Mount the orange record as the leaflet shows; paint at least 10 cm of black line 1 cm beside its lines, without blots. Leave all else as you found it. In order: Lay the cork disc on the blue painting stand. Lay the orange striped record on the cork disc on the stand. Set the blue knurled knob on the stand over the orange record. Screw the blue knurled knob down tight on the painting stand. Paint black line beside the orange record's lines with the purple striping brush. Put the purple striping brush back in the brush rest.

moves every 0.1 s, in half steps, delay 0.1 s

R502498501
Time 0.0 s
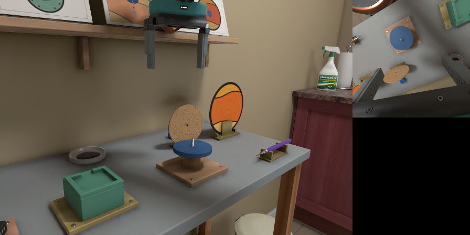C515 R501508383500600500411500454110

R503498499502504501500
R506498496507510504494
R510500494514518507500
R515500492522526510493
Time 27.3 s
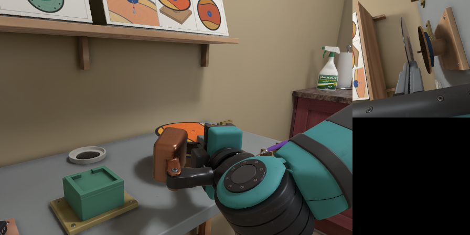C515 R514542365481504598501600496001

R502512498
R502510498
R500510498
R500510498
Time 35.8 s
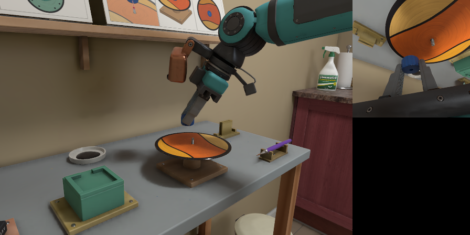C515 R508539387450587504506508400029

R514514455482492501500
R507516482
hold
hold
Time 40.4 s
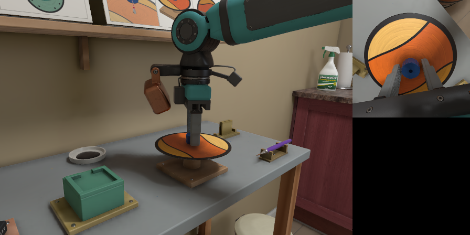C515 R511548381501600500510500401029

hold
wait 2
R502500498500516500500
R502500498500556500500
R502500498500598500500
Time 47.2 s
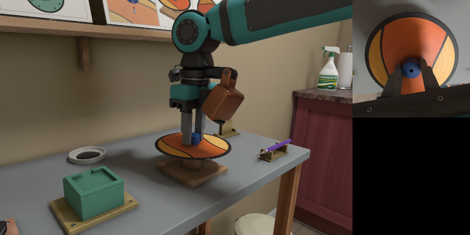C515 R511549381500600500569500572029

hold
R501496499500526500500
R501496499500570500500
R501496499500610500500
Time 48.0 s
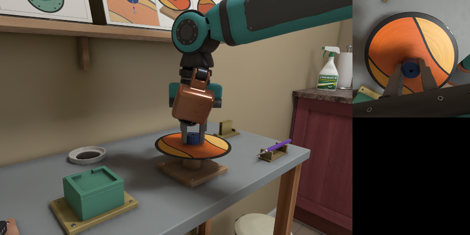C515 R511549381500600500599500484029

R504496499500634500500
R504496499500634500500
R503496498500632500500
R504496499500632500500
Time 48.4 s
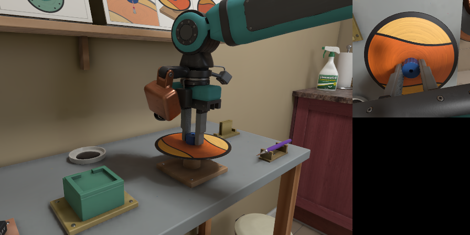C515 R511549381500600500554500416029

R504496498500634500500
R505496498500634500500
R504496499500634500500
R504496498500634500500
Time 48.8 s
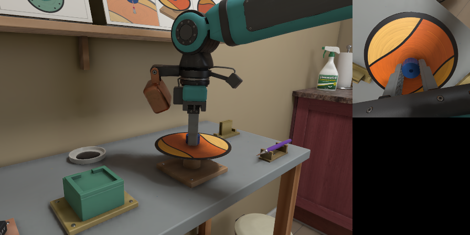C515 R511549381500600500474500403029

R503496497500634500500
R505496497500634500500
R505496496500632500500
R504496495500632500500
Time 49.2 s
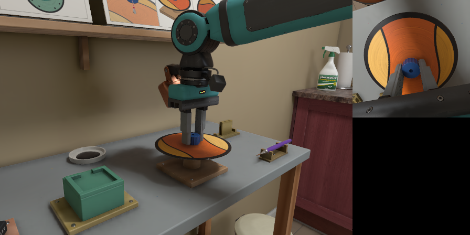C515 R511549381500600500411500454029

R504496497500632500500
R503496497500634500500
R502496496500634500500
R503496495500634500500
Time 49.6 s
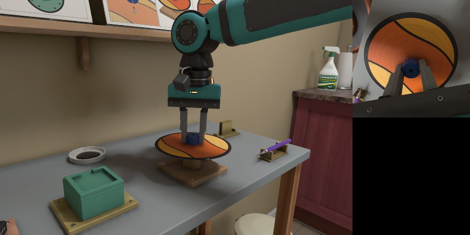C515 R511549381500600500406500535029

R503496497500634500500
R502496496500634500500
R503496497500634500500
R502496497500632500500
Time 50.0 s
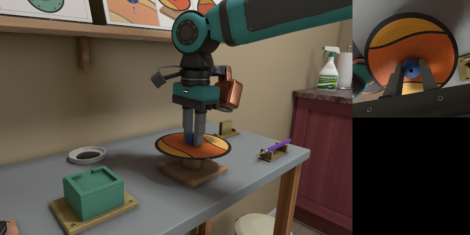C515 R511549381500600500463500593029

R501496496500632500500
R500496498500608500500
R502496498500566500500
hold
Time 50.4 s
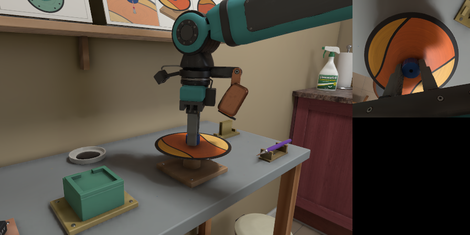C515 R511549381500600500526500597029

hold
hold
R501496497500500500510
hold
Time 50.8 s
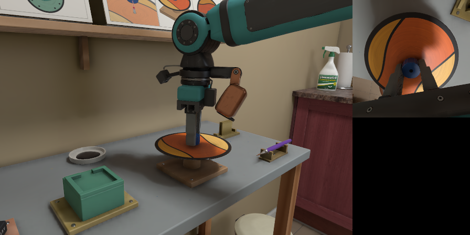C515 R511549381500600500532500595039

R502496499500492500500
R502498499500452500500
R502498499500408500500
R502498500500378500500
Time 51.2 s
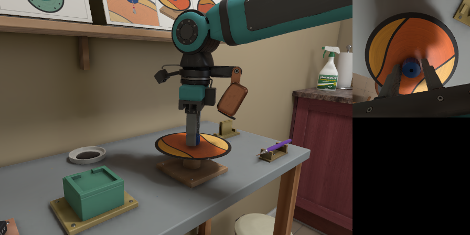C515 R511549381500600500507500600039

R502498500500368500500
R502498498500368500500
R503498499502366501500
R501496498502366501500
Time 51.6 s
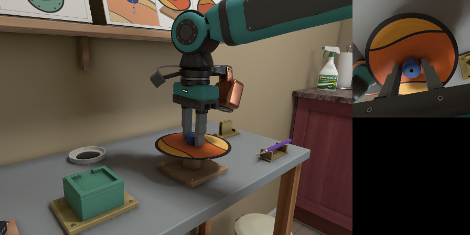C515 R511549381501600500432501573039

R501496499500366500500
R502498499500368500500
R502498499500368500500
R502498500500366502500
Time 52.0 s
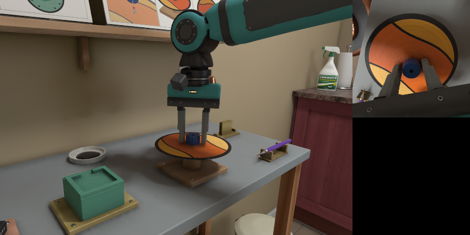C515 R511549381501600500400501499039

R502496498500366500500
R502498498500366500500
R503498499500366500500
R503498500499366502500
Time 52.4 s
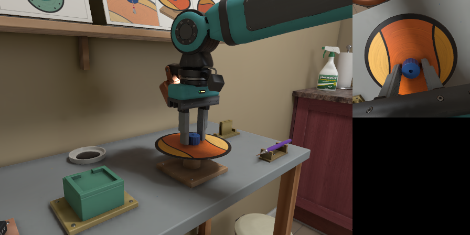C515 R511549381501600500434501425039

R503498500498368501500
R502498499500368500500
R502498499500368500500
R502498498500366500500
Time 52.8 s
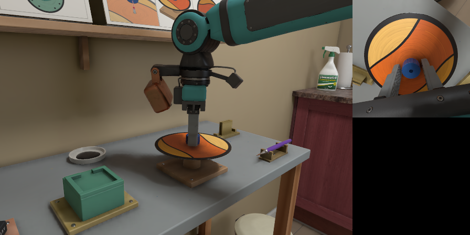C515 R511549381500600500500500400039

R502496498498366500500
R503498499500366500500
R503498499500366500500
R503498500500366500500
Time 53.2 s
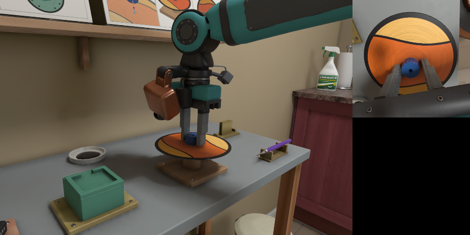C515 R511549381500600500581500441039

R502496499499366498500
R502498499499368498500
R502498500500368500500
R502498500500368500500
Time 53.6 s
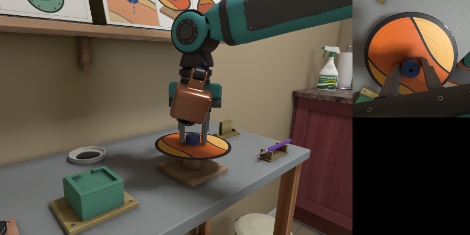C515 R511549381501600500598499520039

R502496498500374500500
R501498498500412500500
R501498498500456500500
hold
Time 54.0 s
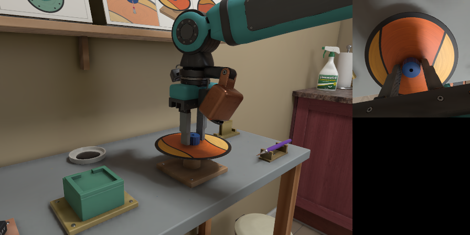C515 R511549381500600500570500572039

R503498500500500500478
hold
hold
hold
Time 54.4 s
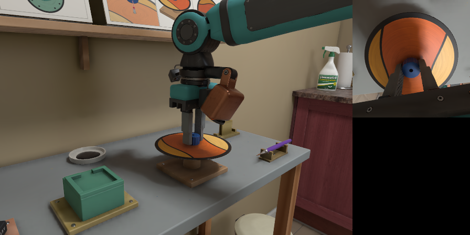C515 R511549381500600500570500572029

R501498499500508500500
R501498499500546500500
R501498499500590500500
R501498498500622500500
R503498499500632500500
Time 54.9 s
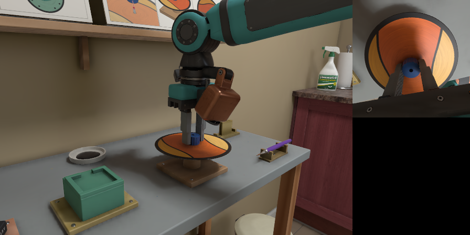C515 R511549381500600500590500544029

R503498499500634500500
R502498498500634500500
R502498500500632500500
R504498499500632500500
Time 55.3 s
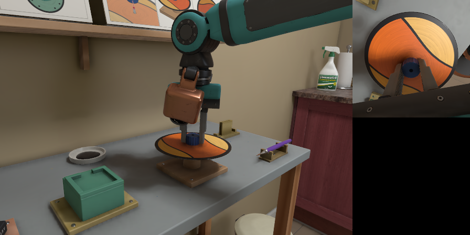C515 R511549381500600500593500463029

R504498498500632500500
R504496499500634500500
R504496498500634500500
R504496497500634500500
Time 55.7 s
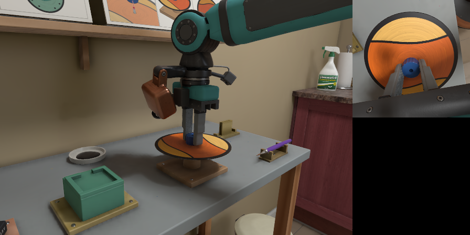C515 R511549381500600500536500407029

R505496497500634500500
R504496498500634500500
R504496497500634500500
R504496499502632499500
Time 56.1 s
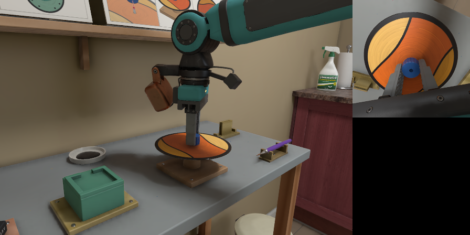C515 R511549381500600500464500407029

R503496498502632499500
R503496497500634500500
R504496498500634500500
R503496497501634498500
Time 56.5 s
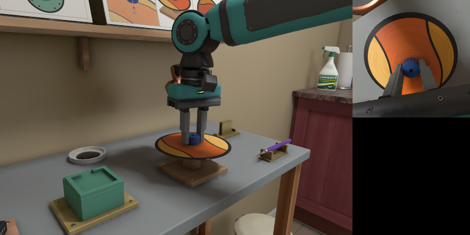C515 R511549381500600500404500474029

R503496496500632498500
R504496496500634500500
R503496497500634500500
R503496496500634500500
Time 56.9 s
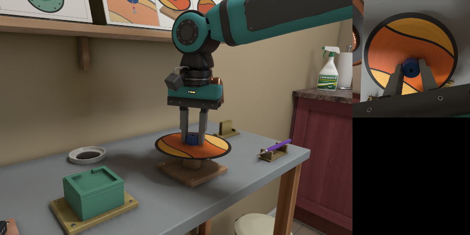C515 R511549381500600500416500554029

R502496496500632500500
R503496497500632500500
R502496496500634500500
R501496496500626500500
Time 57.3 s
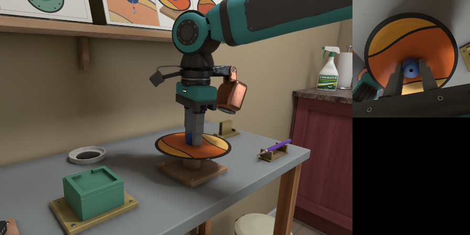C515 R511549381500600500482500598029

R502496498500588500500
R502496498
hold
hold
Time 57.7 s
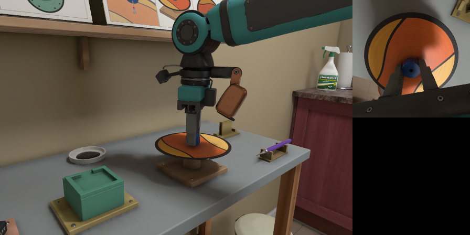C515 R511549381500600500531500595029

R501496497500500500500
hold
R501496497500500500510
hold
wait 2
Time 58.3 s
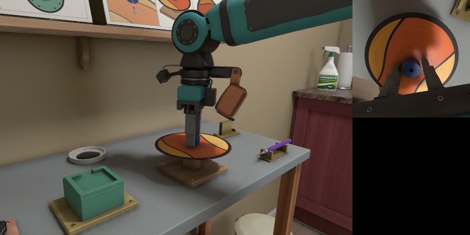C515 R511549381500600500531500595039

R502498499500492500500
R502498499500454500500
R502498499500410500500
R502498500500378500500
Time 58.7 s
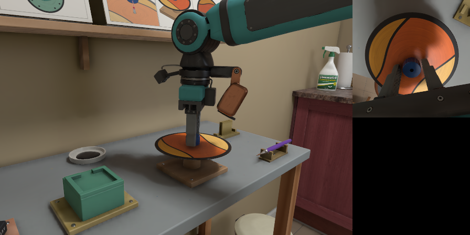C515 R511549381500600500507500600039

R502498500500368500500
R502496498500366500500
R503496499500366500500
R503498499500366500500
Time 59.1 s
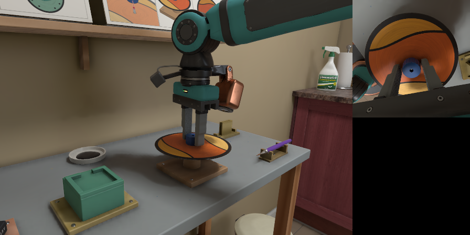C515 R511548381500600500432500573039

R501498499500366500500
R502498499500366500500
R502498499500368500500
R502498500500368500500
